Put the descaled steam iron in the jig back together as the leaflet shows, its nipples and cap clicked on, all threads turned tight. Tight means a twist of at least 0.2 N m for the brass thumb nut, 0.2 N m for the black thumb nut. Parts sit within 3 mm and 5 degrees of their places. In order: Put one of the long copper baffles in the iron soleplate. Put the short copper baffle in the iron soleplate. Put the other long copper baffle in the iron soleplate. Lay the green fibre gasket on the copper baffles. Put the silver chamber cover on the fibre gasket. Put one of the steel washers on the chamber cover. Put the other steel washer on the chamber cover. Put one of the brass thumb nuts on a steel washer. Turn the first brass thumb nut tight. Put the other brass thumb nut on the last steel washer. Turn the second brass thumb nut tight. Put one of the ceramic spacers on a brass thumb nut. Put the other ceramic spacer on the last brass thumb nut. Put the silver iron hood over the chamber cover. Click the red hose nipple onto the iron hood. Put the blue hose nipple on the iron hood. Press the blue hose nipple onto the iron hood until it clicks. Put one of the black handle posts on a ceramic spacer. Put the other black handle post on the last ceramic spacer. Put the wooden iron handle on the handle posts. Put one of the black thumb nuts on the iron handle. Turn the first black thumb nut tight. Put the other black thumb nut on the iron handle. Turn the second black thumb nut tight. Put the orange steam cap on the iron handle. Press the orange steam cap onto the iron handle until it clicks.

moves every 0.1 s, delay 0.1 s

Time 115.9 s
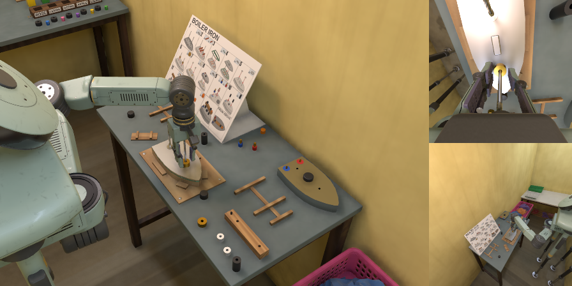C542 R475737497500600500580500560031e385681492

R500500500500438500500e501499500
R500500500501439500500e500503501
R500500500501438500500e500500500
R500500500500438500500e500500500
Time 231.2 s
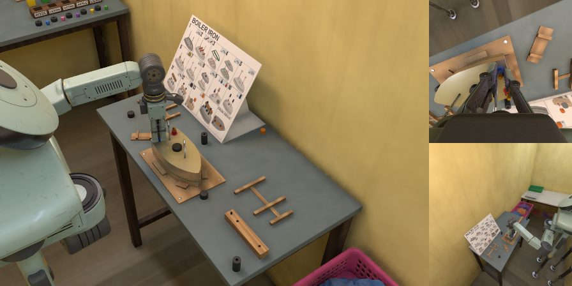C542 R453732518500600501477499597014e370688487

R500508500
R500511500
R500514500
R500517500
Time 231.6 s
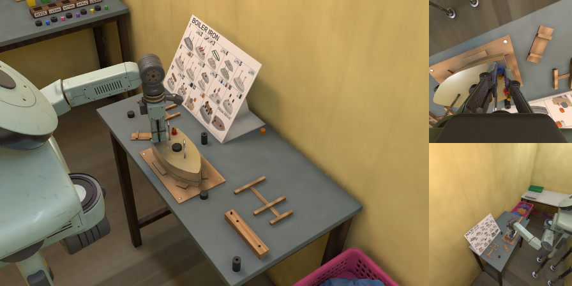C542 R453732518500600501477499597014e370688487

hold
hold
hold
R500509500
R500504500
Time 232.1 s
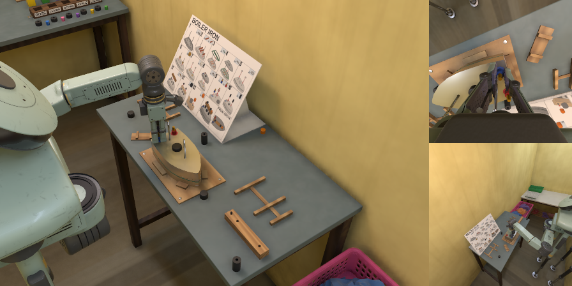C542 R453733518500600501477499597014e370689487

R500501500
R500498500
R500497500
R500496500
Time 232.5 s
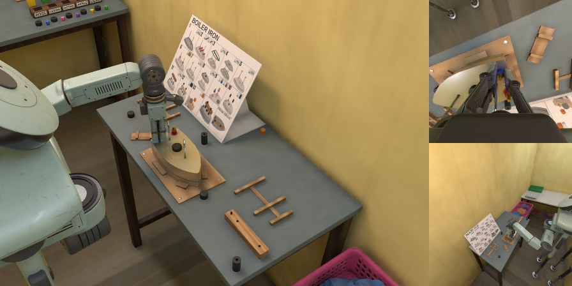C542 R453732518500600501477499597014e370688487

hold
hold
hold
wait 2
R500502500
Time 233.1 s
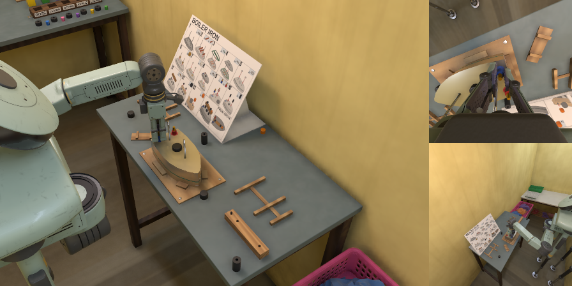C542 R453732518500600501477499597014e370688487

R500503500
hold
hold
hold
R500500500500500500510
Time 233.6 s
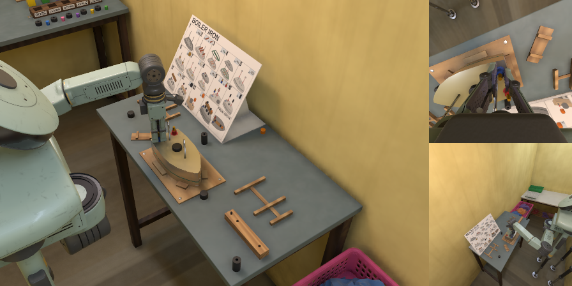C542 R453732518500600501477499597014e370688487

R500500500500500500508
hold
hold
R500495500
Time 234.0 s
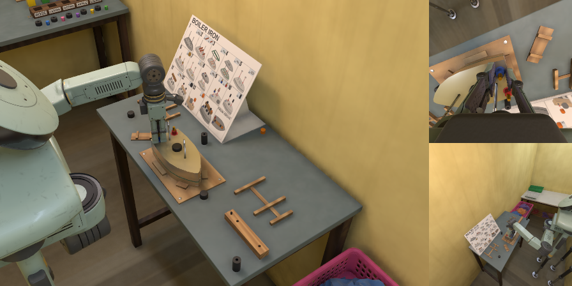C542 R453732518500600501477499597022e370688487

R500486500
R501481499
R501483496
R501489495
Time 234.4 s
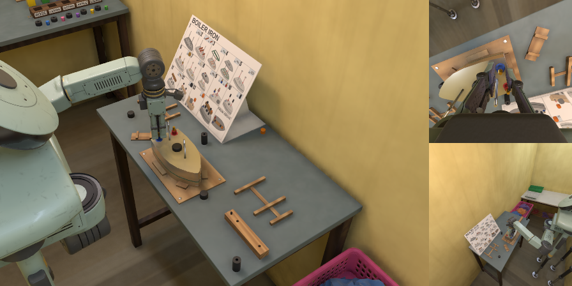C542 R453727518500600501477499597022e371686487

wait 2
R500500500
hold
R500500500500500500479
hold
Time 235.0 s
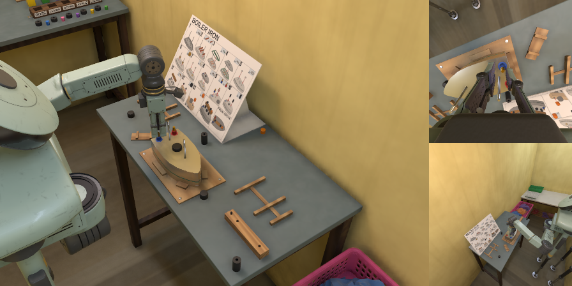C542 R453725517500600501477499597022e371684486

hold
hold
hold
hold
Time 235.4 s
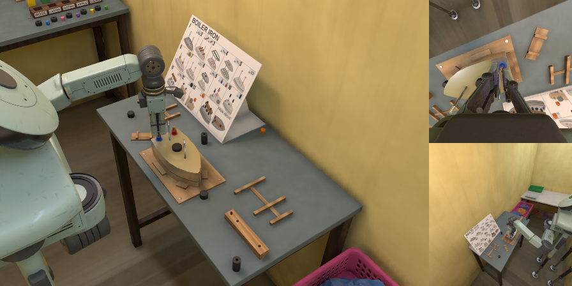C542 R453725517499600501477499597000e371684486

hold
hold
R500502500
R500505500
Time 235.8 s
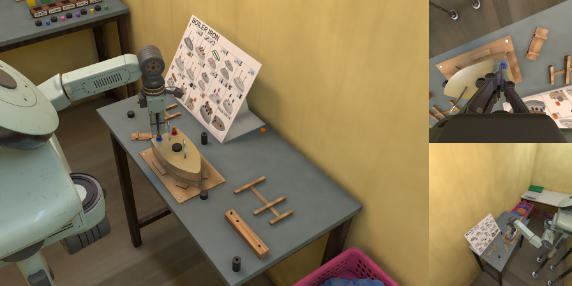C542 R453725517500600501477499597000e371684486

R500507500
R500508501
R500508501
R500511500
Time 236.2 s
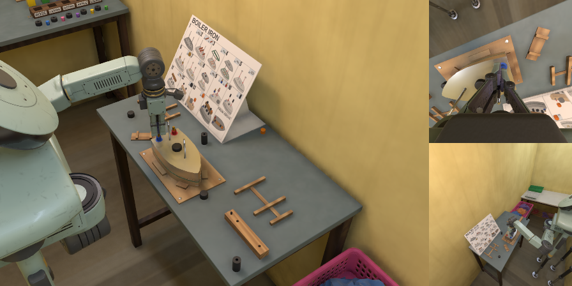C542 R453726517500600501477499597000e371685486

R500514500
R500517501
R500518501
hold
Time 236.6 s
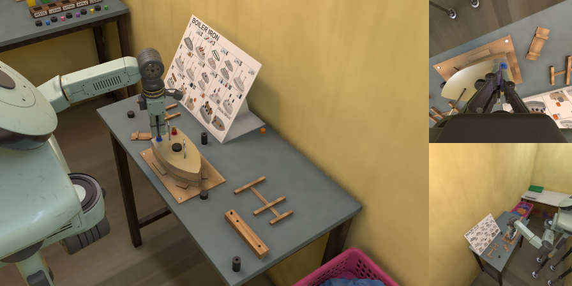C542 R453727517500600502477498597000e370686486

hold
R501510501
R501503501
R500500500
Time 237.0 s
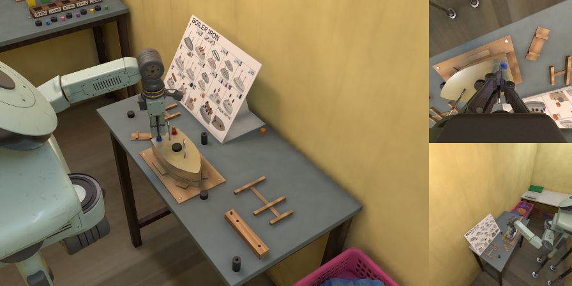C542 R453727517500600502477498597000e370686486

R500496500
R500494500
R500494500
R500497500
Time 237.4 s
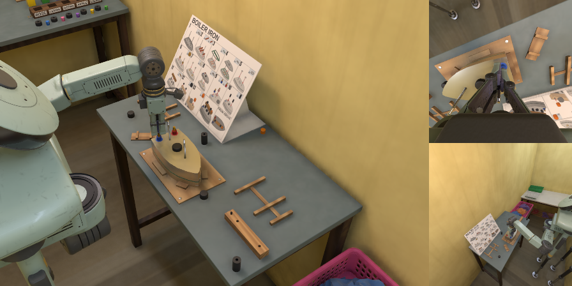C542 R453725517499600501477499597000e371685486

hold
hold
hold
R500500500500500500521
hold
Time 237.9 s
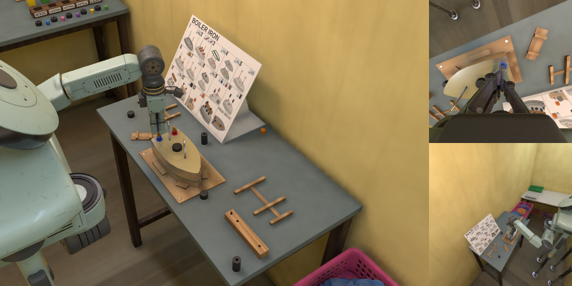C542 R453725517500600501477499597000e371684486

hold
hold
hold
hold
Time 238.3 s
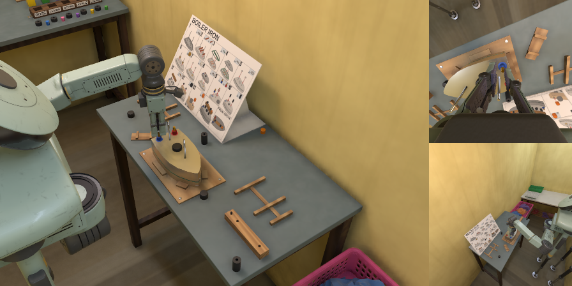C542 R453725517500600501477499597020e371684486

hold
hold
R500508503
R499515505
R499518503
